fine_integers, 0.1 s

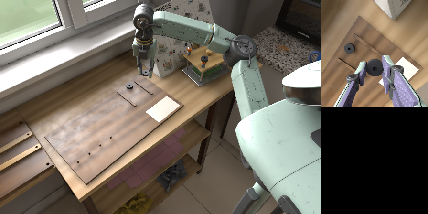R 734 198 130, 1 1 -100, -52 -85 -1, 29. Base. Camera -40 484 864, 59 -27 -76, -41 -91 1
73419,19795,12998,-30124,8498,-78,2892,0,0,0

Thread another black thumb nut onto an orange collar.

73231,16211,14620,-31157,3722,-15,2161,-2,20,2
